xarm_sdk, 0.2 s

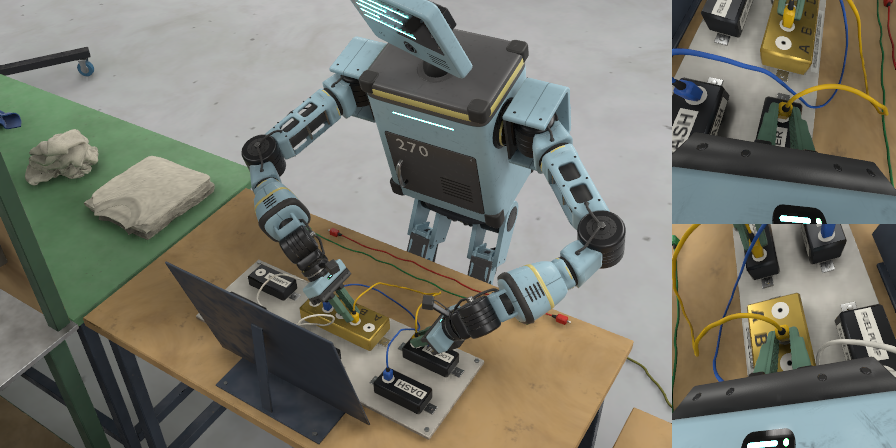R 524 26 72, 0 65 -76, 100 -1 -1, 17. L 505 203 67, -1 -70 -72, -100 1 1, 17. Base. Camera 1568 840 1419, -61 -48 -63, -57 82 -8
right.set_servo_cartesian([524.0, 26.3, 72.4, -179.6, -40.8, 89.1])
right.set_gripper_position(129)
left.set_servo_cartesian([505.4, 202.8, 67.4, 179.5, -44.3, -90.0])
left.set_gripper_position(129)
base.move(0.0, 0.0, 0.0)

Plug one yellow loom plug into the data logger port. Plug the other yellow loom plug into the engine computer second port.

right.set_servo_cartesian([524.0, 26.3, 72.3, -180.0, -41.2, 89.4])
right.set_gripper_position(206)
left.set_servo_cartesian([505.5, 202.8, 67.9, 179.3, -44.5, -89.8])
left.set_gripper_position(245)
base.move(-0.2, -0.1, 0.0)
